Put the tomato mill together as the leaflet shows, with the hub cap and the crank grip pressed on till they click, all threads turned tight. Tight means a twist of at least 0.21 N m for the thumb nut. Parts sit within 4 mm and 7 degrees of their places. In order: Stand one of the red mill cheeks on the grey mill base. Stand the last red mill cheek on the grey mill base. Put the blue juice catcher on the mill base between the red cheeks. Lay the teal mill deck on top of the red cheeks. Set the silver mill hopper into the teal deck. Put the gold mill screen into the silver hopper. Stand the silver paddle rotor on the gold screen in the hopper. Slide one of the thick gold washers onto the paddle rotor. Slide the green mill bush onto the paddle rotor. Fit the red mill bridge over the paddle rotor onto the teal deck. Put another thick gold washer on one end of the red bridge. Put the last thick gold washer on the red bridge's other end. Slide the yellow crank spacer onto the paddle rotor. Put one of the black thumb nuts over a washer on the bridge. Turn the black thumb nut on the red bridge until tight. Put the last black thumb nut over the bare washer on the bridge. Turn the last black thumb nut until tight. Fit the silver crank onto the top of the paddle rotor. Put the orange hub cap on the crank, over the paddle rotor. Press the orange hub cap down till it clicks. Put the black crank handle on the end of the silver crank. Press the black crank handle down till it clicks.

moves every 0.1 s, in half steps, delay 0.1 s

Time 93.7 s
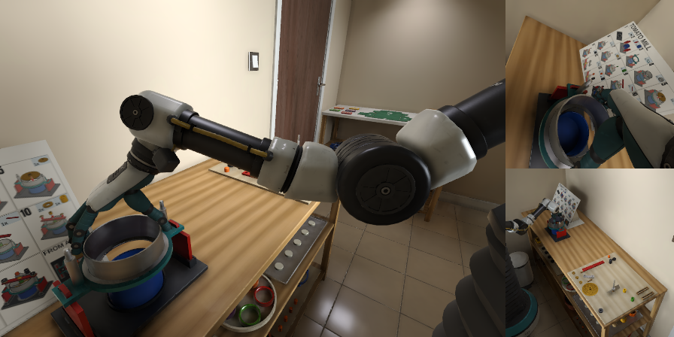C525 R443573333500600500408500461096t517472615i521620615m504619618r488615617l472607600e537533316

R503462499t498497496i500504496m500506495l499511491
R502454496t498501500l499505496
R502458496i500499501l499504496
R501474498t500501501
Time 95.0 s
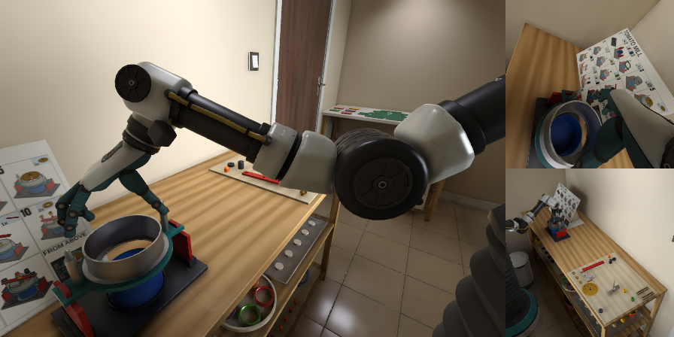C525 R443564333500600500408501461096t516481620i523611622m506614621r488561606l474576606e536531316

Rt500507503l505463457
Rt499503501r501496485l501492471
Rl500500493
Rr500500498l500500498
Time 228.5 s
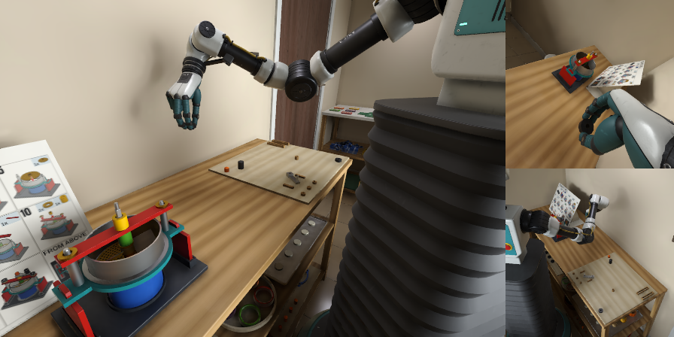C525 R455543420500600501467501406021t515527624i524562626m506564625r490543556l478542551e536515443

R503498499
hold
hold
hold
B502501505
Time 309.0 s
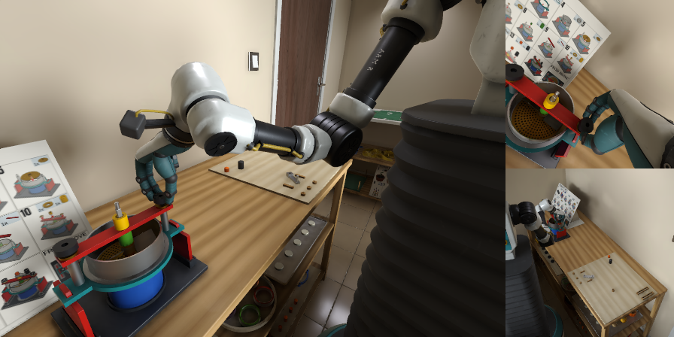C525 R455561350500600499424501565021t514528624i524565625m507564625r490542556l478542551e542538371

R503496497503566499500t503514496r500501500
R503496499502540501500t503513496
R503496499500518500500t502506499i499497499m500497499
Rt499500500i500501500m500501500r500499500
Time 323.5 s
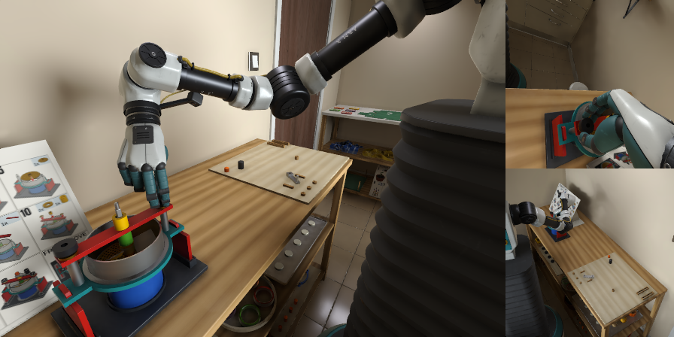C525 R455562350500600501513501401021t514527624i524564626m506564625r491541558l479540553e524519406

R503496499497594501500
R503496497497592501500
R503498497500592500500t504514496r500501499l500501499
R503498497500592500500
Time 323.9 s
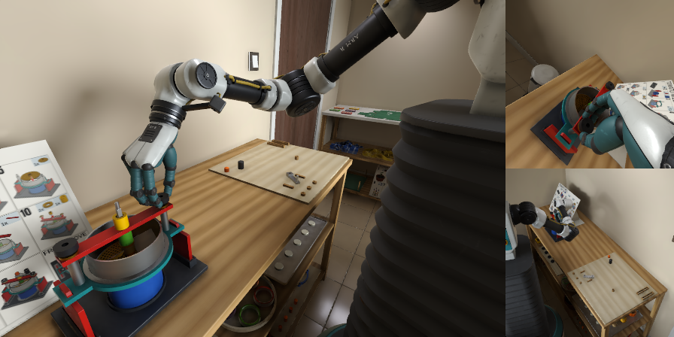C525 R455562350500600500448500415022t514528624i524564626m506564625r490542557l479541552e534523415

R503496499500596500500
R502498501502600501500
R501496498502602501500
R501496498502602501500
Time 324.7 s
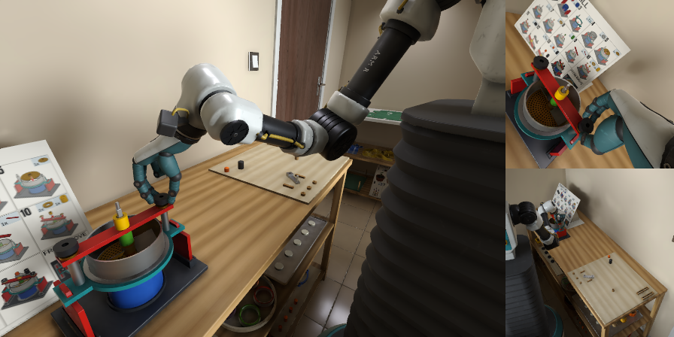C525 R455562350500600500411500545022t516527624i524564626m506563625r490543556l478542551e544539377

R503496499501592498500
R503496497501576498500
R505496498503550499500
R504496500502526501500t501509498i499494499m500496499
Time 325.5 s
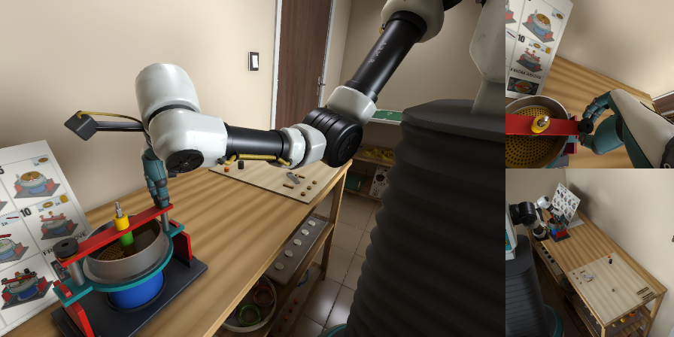C525 R455562350501600500449501586025t515525625i524566626m506565625r490543556l478542551e538534363

R503496499500456500500m500507500r500498504l501498503
R504498500500432500500t500498500i499503499r500499503l501498505
R504498502500412500500r500498506l500499504
R502496501500404500500l500499502
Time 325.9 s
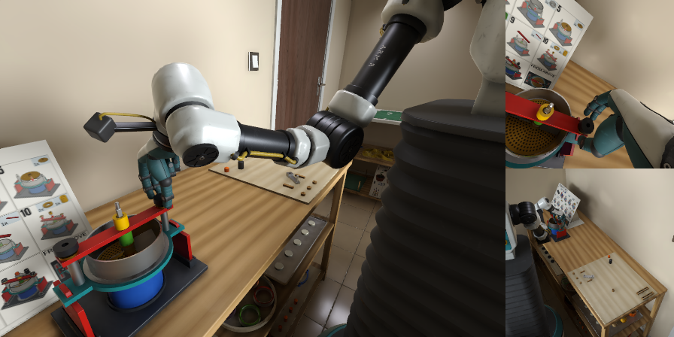C525 R455562350501600500422501562036t515521625i524572626m506572625r490541559l479540555e543539373

R502496501500400500500r500500504l500500502
R501496498500400500500r500500502
R501496498498398499500r500500502l500500502
R501496498498400499500r500500502
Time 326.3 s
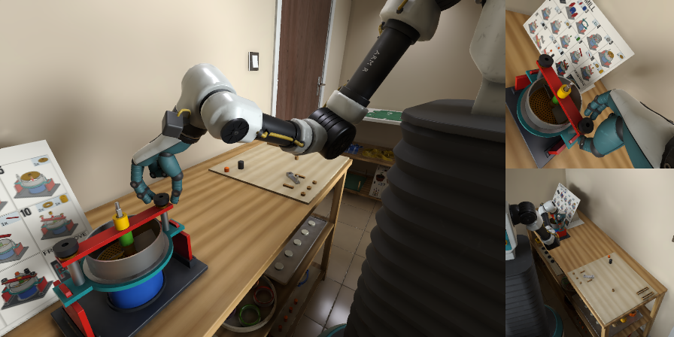C525 R455562350501600502401501486036t515521624i523572625m506572625r490540564l478540558e543537396

R503496497498402499500l500500502
R503496497498400499500r500500501l501500501
R503496499498404499500
R500496500498408499500
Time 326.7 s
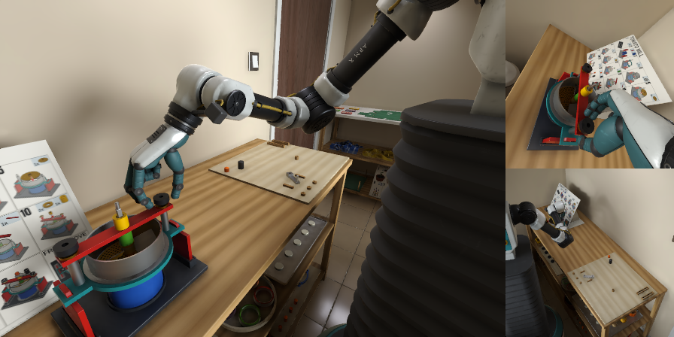C525 R456562350500600502428501431036t515521624i523572625m506572625r490540566l479539559e535525413

R501496498498410499500
R499496497498408499500
R501496498499406497500
R501496498499402497500t500504500i500497500m500496500
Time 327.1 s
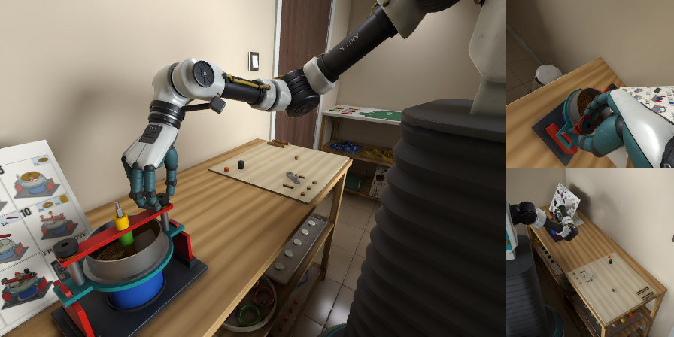C525 R455562350499600501485501401036t515521624i523572625m506572625r490540566l479539559e525519409

R501496498500408500500t500505500i500496500m500495500
R503496499500416500500t500505500i500496500m500495500
R504496500500440500500t500505500i500496500m500495500
R505494498500464500500t500499500i500496500m500495500
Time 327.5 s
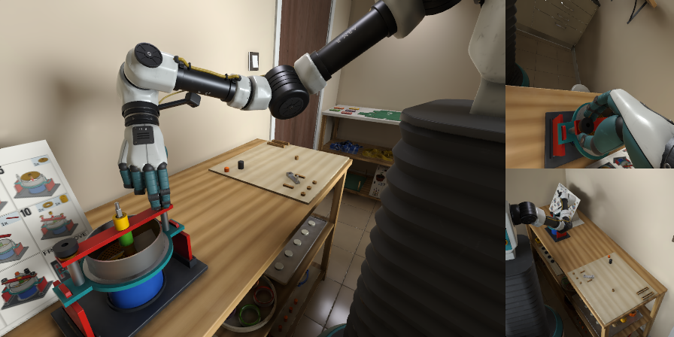C525 R455562350499600500546500411027t515525625i523568625m506567625r490540566l479539559e516516392

Ri500496500m500495500
R504496500500496500500i500496500m500500499
Ri500496500
Rt500505499i500499500m500497499
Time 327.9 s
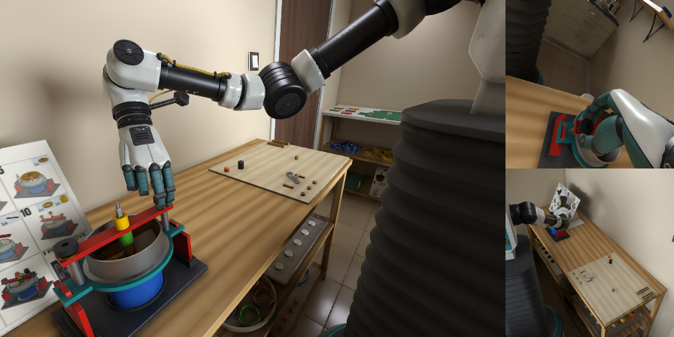C525 R456562349499600499555500416025t515524625i524564625m506564625r490540566l479539559e516516389

Rt500511498i499498499m500494499r500500498l500500499
Rt501516496i499495498m499492498r500500497l500500497
Rt501512497i499495498m499495498
R501498503502500501500t501510498r500500497l501500497
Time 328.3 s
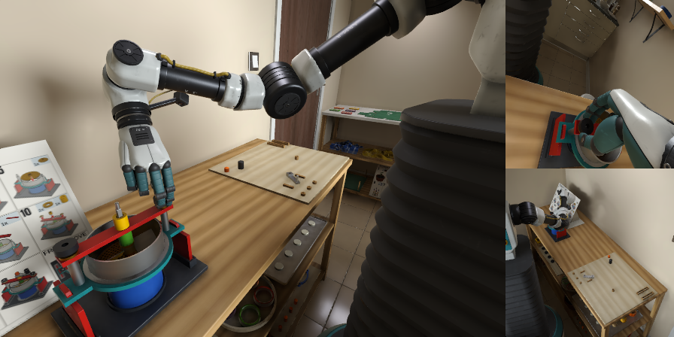C525 R455562349500600499555500416022t515526624i523564625m506562625r490540564l479540557e515516389

Rr500500497
Rt501510498r500500497l501501498
Rt501512497i499494498m500494498r500500497l500500498
Rt501510498i500495499m500495499l500500498
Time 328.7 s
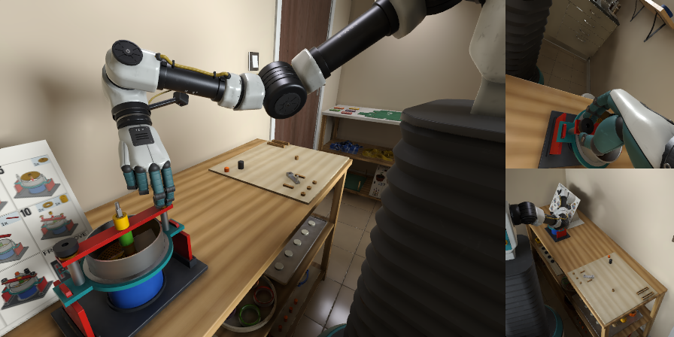C525 R455562350499600500555500416022t515526624i523564625m506562625r490540560l479540554e515516389

R504496502500502500500r500501497l500500498
R504496500500508500500t501512497i499494499m500494498l500501498
R502498501500524500500t501510498
R502498501500550500500t501509498i499495499r499501499l500501499
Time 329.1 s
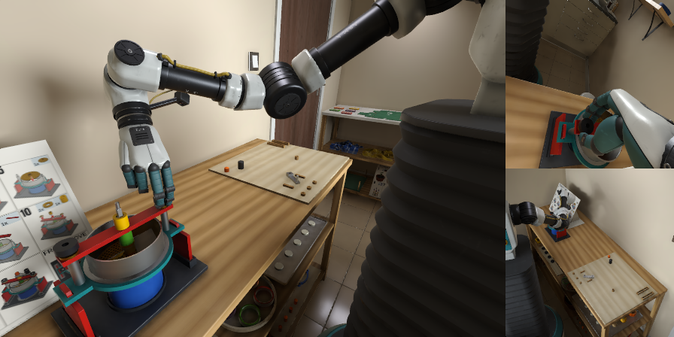C525 R455562350500600500548500412022t515527624i523564625m506562625r491541557l479541552e516516391

R504498502499572502500t501510498r499501499l500501499
R504498502499588502500t501512497i499494498
R504498502500596500500t501513497i499493498m500493497r500501499
R503498499500596500500t502514497
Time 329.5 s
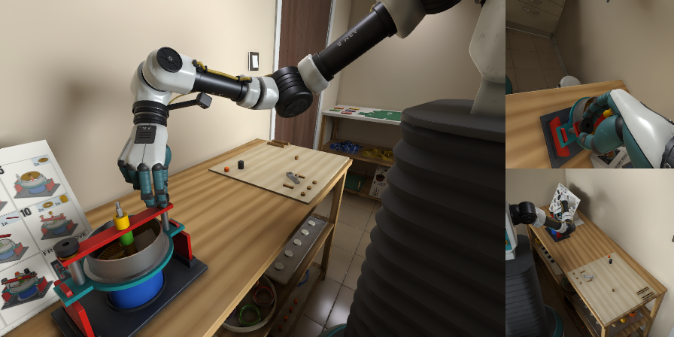C525 R455562350500600501492501400022t514527624i523564625m506563625r490542556l478542551e525519409

R503498499499594502500m500492497
R503498499499592502500
R503498499499592502500
R503498497500596500500
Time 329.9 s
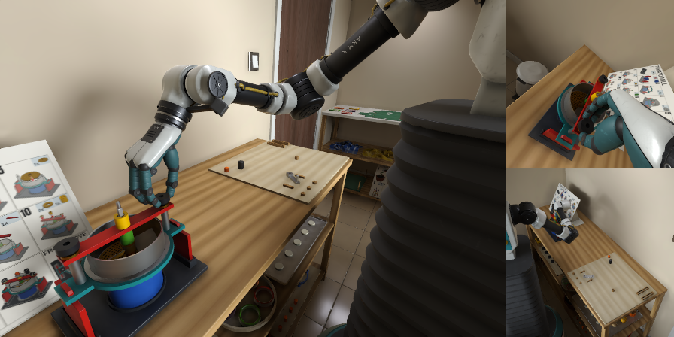C525 R455562350500600501432500426021t515527625i524564625m506562625r490542556l478542551e535525414

R503498497500598500500
R503498497502602501500
R503498499502602501500
R503498497502602501500
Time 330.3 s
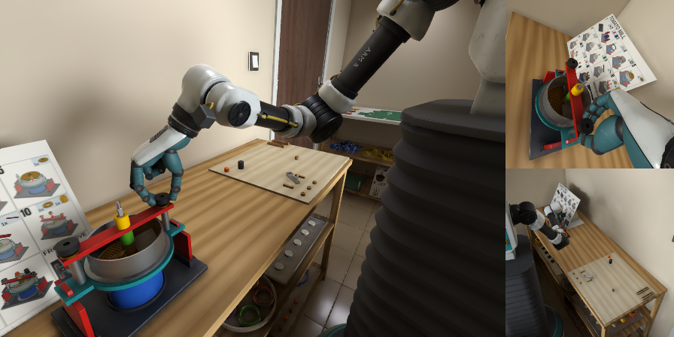C525 R455562350501600500401501488021t515527625i524564625m506562625r490542556l478542551e543537396

R503498499502600501500
R503498497502602501500
R503498499502600501500
R503496497502594501500
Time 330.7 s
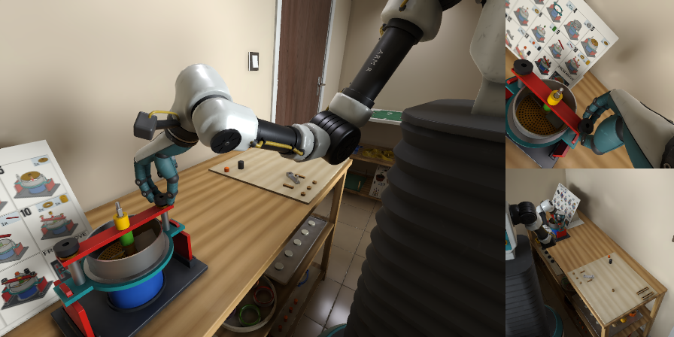C525 R455562350500600500417500556021t515526625i524563625m506562625r490542556l478542551e543539374

R505496498501582498500
R503496499501558498500
R503496499500532500500t502511497i499495498m500494497
Rt501504499i500498499m500498499
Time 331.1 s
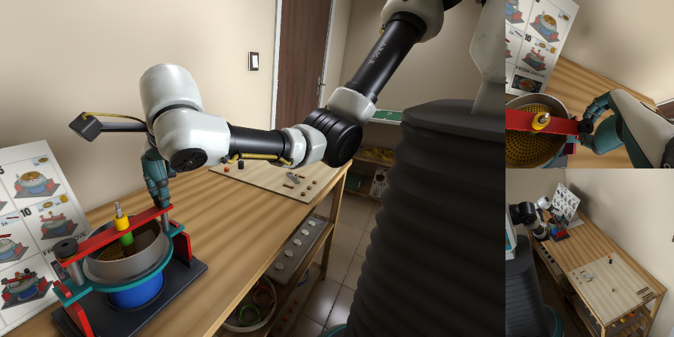C525 R455562350501600500449501586021t515526625i524563625m506562625r490542556l478542551e538534364

Rt500499500i500501500m500501500
R503496499500494500500t500497500i500503500m500503500
R503496499500486500500t500496500i500505500m500505500
R503496499500464500500t500494500i500507500m500509500r500498503l500499501
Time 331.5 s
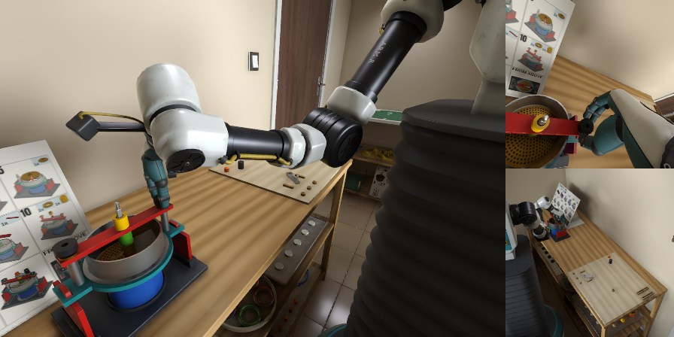C525 R455562350501600499446501584028t515523625i524567625m506566625r490542556l478542551e538535364

R502498501502438501500t500498500m500507500r500498506l501498505
R502498501500416500500m500504500r500498506l500499504
R504496502500406500500r500500503l500499503
R502494501500402500500r500500502l500500502
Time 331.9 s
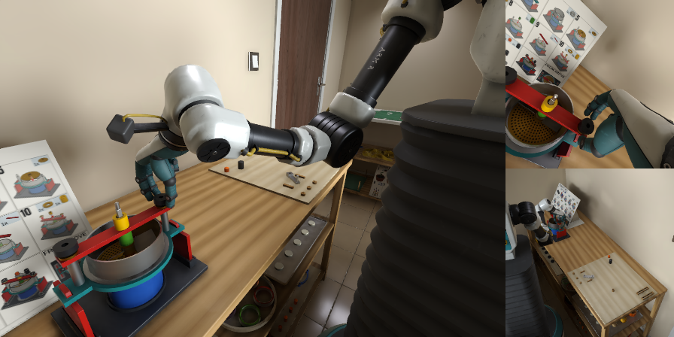C525 R455562350501600500410501544036t515521625i524572625m507572625r490540562l478540555e544539377

R503496499500400500500t500501500r500500502
R501496498500400500500r500500502l500500502
R503496499498400499500r500500502
R503496499498398499500r500500502l500500502
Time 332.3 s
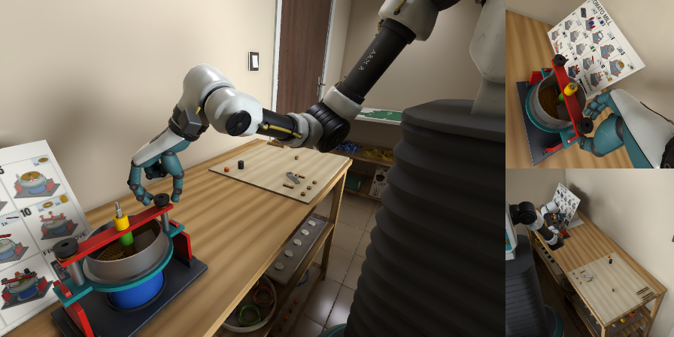C525 R455562350500600502403501474035t515522625i524572625m507572625r490540564l478540557e542535400

R503498497498400499500r500500502
R502496496498404499500l501500501
R501496498498408499500l501500501
R500496500498408499500
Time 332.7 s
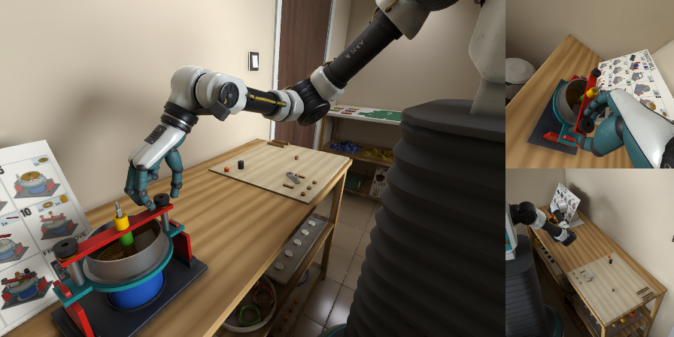C525 R456562350499600502443501418035t515522625i524572625m507572625r490540566l479540559e534523414

R501496498498410499500l500499501
R501496498499408497500
R501496498499404497500
R501496498498404499500t500506500i500496500m500495500
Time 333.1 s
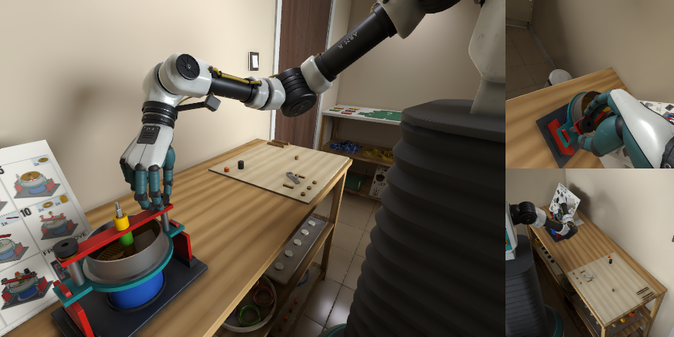C525 R455562350500600501505501400035t515522625i524572625m507572625r490540566l478539560e524519406

R501496498500412500500
R503494497500432500500t500506500i500496500m500495500
R505494498500458500500t500505500i500496500m500495500
R504496500502480501500t500500499i500496500m500495500
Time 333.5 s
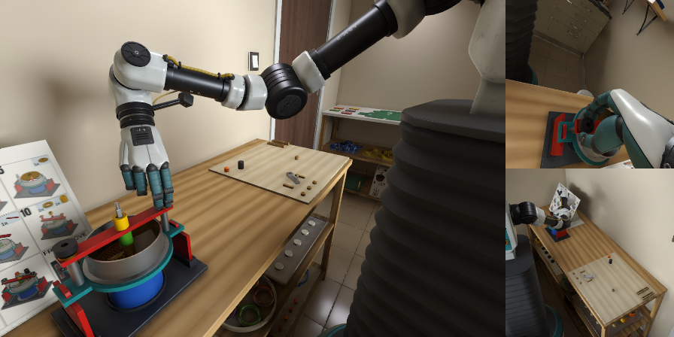C525 R455562350499600499552500414025t515527625i524567625m506566625r490540566l478539560e516516391

R504496500502492501500i500495500m499500500
Rt500506499i500499500m500499500
Rt500513498i499498499m500497499r500500498l501501498
Rt501514497i499497499m500495498r500500497
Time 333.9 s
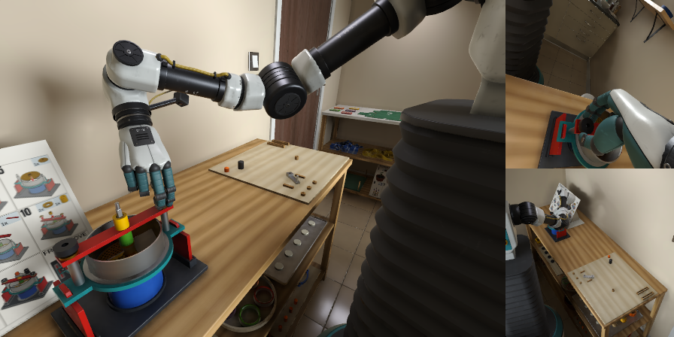C525 R455562350499600500555500416023t515528625i524566626m506565626r490540566l479539559e515516389

R504496502500504500500t501511497m500496498r500500497l501500497
R504496500500510500500t501511497m500495498r500500497l501500497
R502496501500528500500i499495498r500500497
R502498501500554500500r500500497l500500498
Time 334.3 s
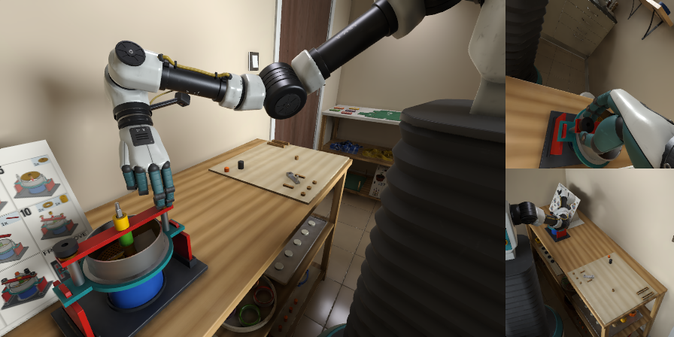C525 R455562350500600500547500412022t515529624i524566625m506565625r490540562l479539556e517517392

R504498502500576500500r500500497l500500498
R504496502499592502500t502512497m499494498l500500498
R503496499499596502500t502513497i499494499m499493498r500501497l500501498
R503496499499594502500t502514496i499493498m500493497l500501498
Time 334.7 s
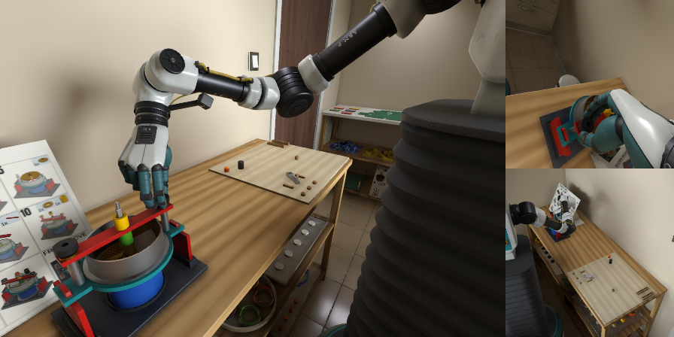C525 R455562350500600501488501401022t515529624i523566625m506565625r491540559l479540553e526519410

R501496498500592500500
R501496498500592500500r499501499l500501499
R502496496499592502500l500501499
R503496497499596502500
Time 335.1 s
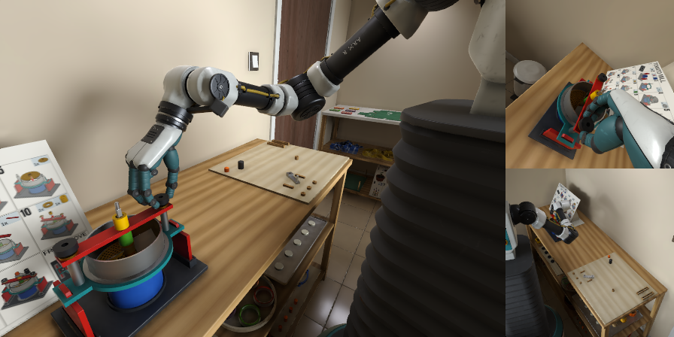C525 R455562350500600501430501428021t515529624i523566625m507565625r490541557l478541552e536525414

R503496499500600500500r500501499
R501496498500600500500
R501496498502602501500
R501496498502602501500
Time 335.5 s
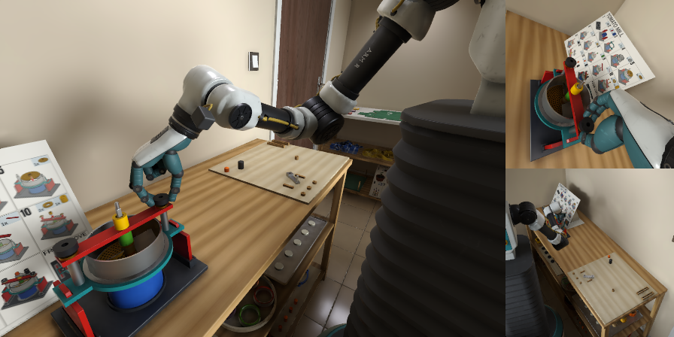C525 R455562350500600500400500492021t515529624i524566625m507565625r490542556l478541551e544537395

R503496499503602499500
R503496499503600499500
R503496499503600499500
R503496499500590500500
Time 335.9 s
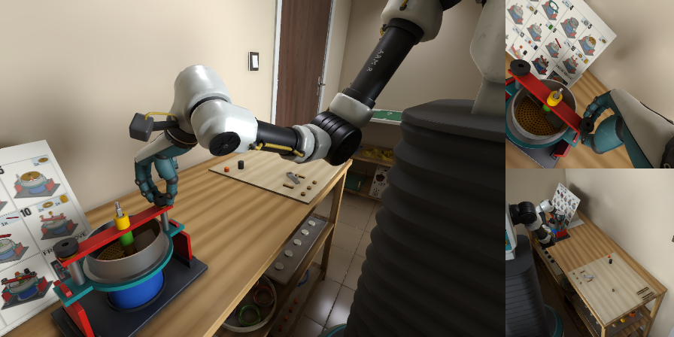C525 R455562350500600500419500559022t515529624i523566625m507565625r490542556l478541551e543538373

R503496499500578500500
R502494501503552499500
R502494501503528499500t502510497i500496499m499495498
R504496502500510500500t501503500i500499500m500499500
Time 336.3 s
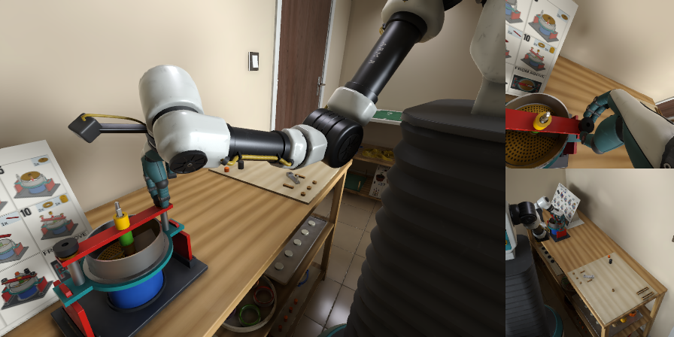C525 R455562350501600500449500586022t515529624i524566625m506565625r490542556l478541551e538534363

R504496500500500500500t500499500i500501500m500501500
R503496499500492500500t500497500i500504500m501504500
R503496499500482500500t500495500i500506500m500506500
R502496501500458500500t500494499r500498503l501498503
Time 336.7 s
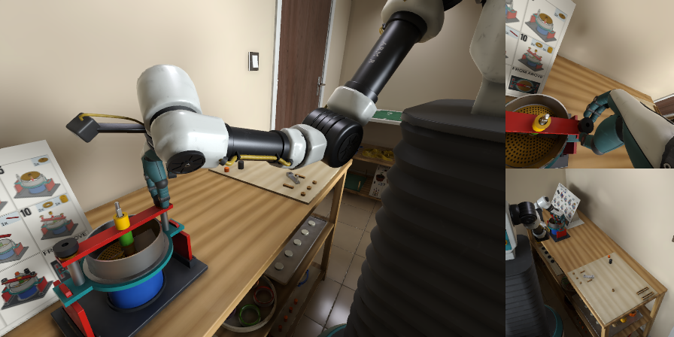C525 R455562350501600500445500583029t514525624i524570625m507569625r490542556l478541551e538535364

R502498501500434500500t500496500i500502500r500498506l501498506
R502498501500414500500t500499500r500499505l500499504
R504496500500404500500m500501500r500500503l500500502
R503496499500402500500r500500502l500500502
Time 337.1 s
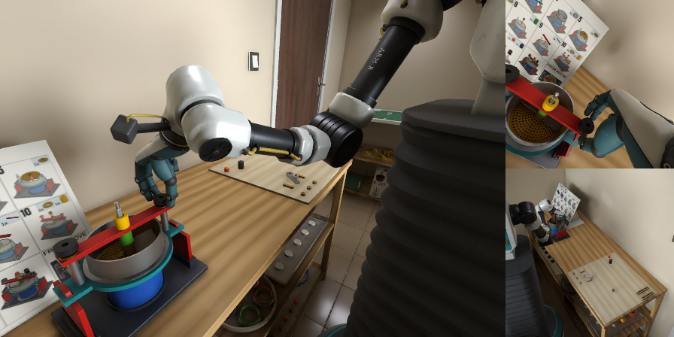C525 R455562350501600501409501541035t514521624i524572625m506571625r490540562l478540556e544539378

R503496499500400500500r500499503
R501496498498400499500r500500502
R503496499498400499500r500500502l500500502
R503496499498400499500
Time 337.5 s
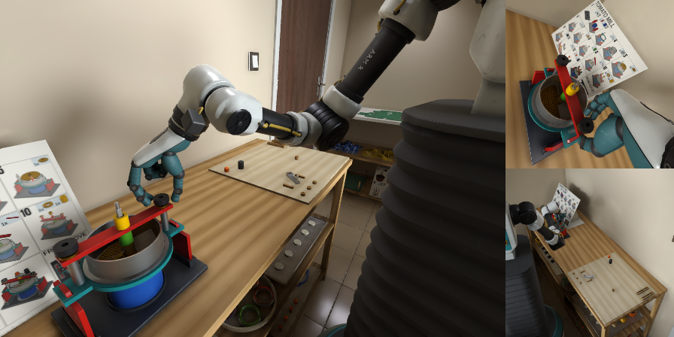C525 R455562350500600502404501471035t514522624i524572625m506572625r490540565l478539558e542535401

R503496497498400499500r500500502
R502496496498404499500r500500501
R501496498498408499500
R500496500498410499500
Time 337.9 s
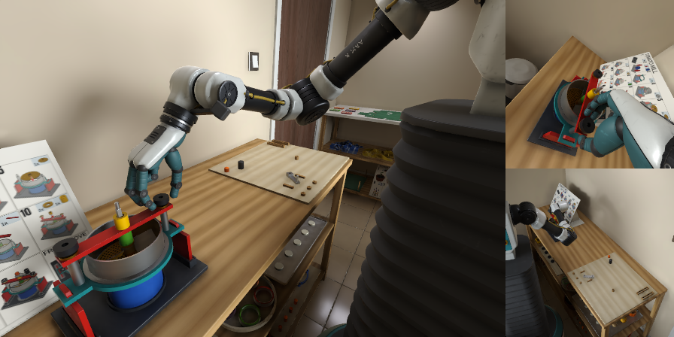C525 R456562350499600502446501416035t514522624i524572625m506572625r490540566l478539559e533523415

R500496500499410497500
R501496498499406497500
R502496496498402499500t501503500i500499500m500498500
R502496496500406500500t501505500i500496500m500495500
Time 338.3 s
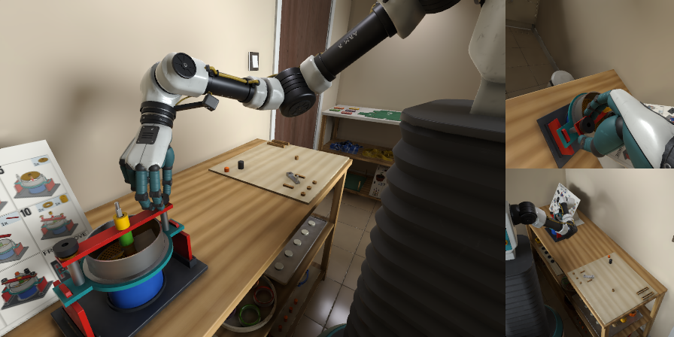C525 R455562350499600500509500400034t515522624i524572625m506572625r490540566l478539559e523519405

R501496498500414500500t500505500
R503496499500436500500t500504500i500497500m500495500
R505496498500464500500t500499500i500497500m500495500
R506496501502484501500i500497501m500495500
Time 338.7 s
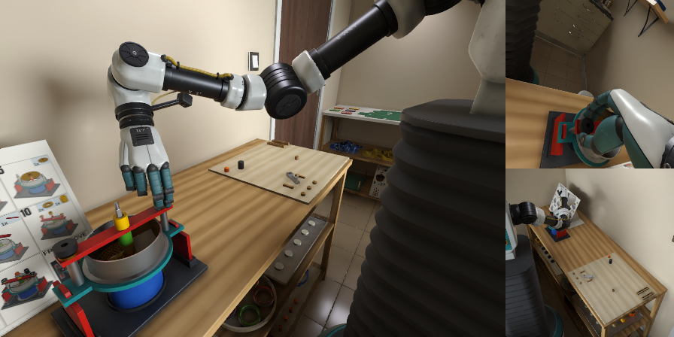C525 R455562349499600499553500415026t515525625i524567625m506565625r490540566l478539559e516516390

Ri500497501m500495500
Ri500495500m500499500
R502496501i500493500
Ri500496500
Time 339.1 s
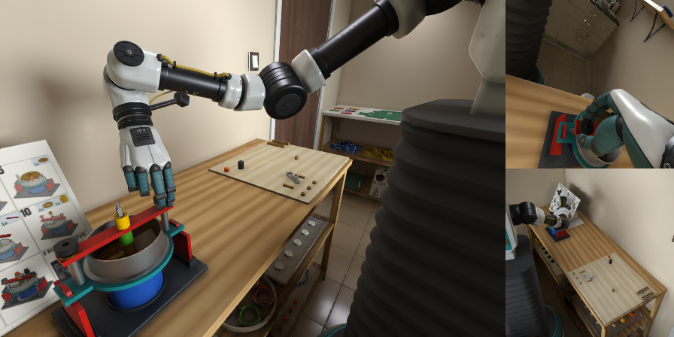C525 R455562349499600500555500416025t515523625i524563626m506563626r490540566l478539559e516516389

R502496501500504500500t500507499i499497499m500496499r500500499
R502496501500512500500t500512498i499496498m500494498r500500497l501500498
R501498503500534500500i499495498
R501498503502558501500m499494498r500500497l501501497
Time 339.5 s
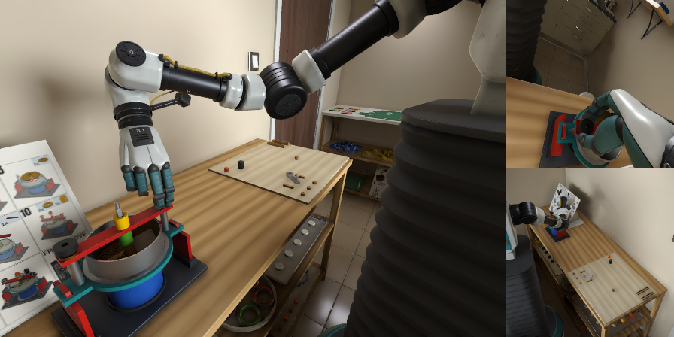C525 R455562349500600500540500408022t514526625i524563626m507563626r490540563l479540557e517517393

R503498503502580501500t502511497i499493498m499493497r500500497
R504498502499594502500t502512497r500500497l500500498
R502498501499596502500t503514496i498492497m500492496r500500497l500500498
R503496499497594501500m500492497r500500497l500500498
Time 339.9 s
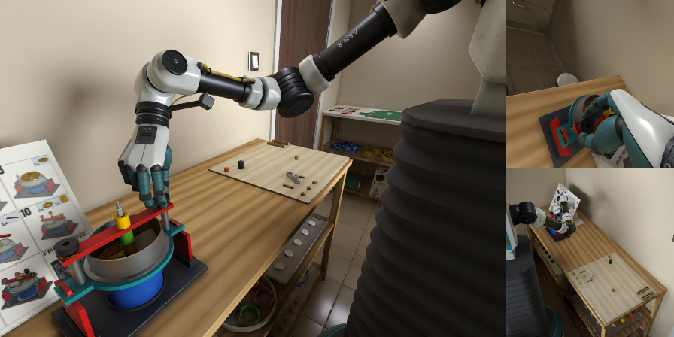C525 R455562350500600501485501401021t515526624i524563626m506562625r490540560l479540555e527520410

R503496499499592502500l500501498
R503496499499592502500r500501498l500501498
R503496497499594502500
R503496497499598502500r500501498l500501498
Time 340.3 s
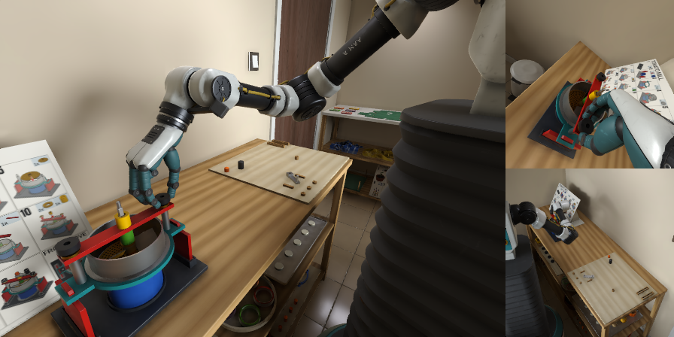C525 R455562350500600501427501431021t515526624i524563625m506562625r490541558l478541552e536526413

R503496497500598500500
R502496496500600500500
R501496498502602501500r499502499
R503496499502602501500
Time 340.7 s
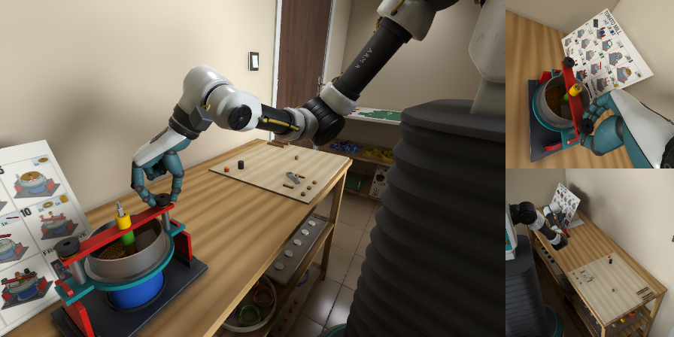C525 R455562350500600500400500504021t515526624i524563625m506562625r490542556l478542551e544538394

R503496499502602501500
R503496497501600498500
R503496497501598498500
R503496497503590499500
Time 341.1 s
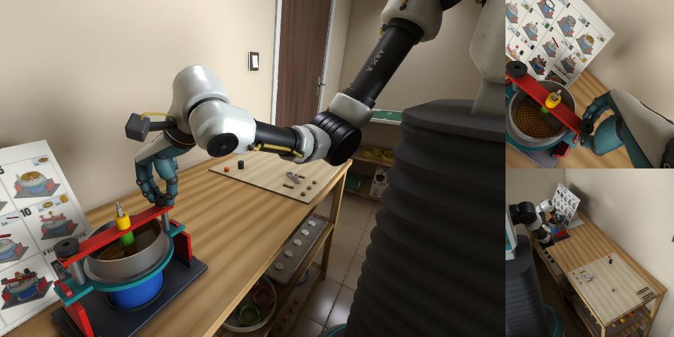C525 R455562350501600499421501562021t515526624i524563625m506562625r490543556l478542551e542538372

R503494497502574501500
R503494499502546501500
R504494502500522500500t501508498i499495498m500496498
Rt500501500i500499500m500499500
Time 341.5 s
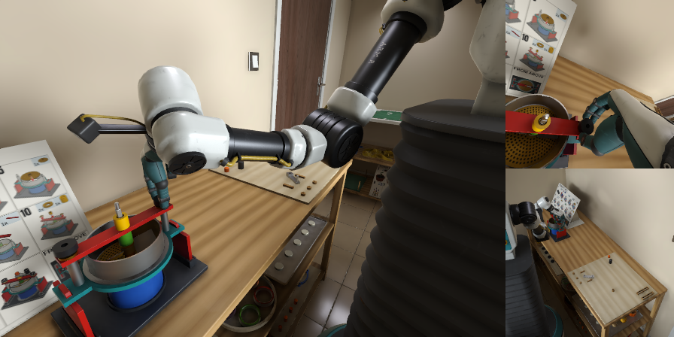C525 R455562350501600500450500586022t515525624i524563625m506562625r490543556l478542551e538534363

R503496499500498500500t500498500i500502500m500502500
R503496499500492500500t500497500i500504500m500504500
R503496499500478500500t501494500i500509500m500511500r500499501l500499501
R503496499500454500500t500495500m500510500r500497503l500500503
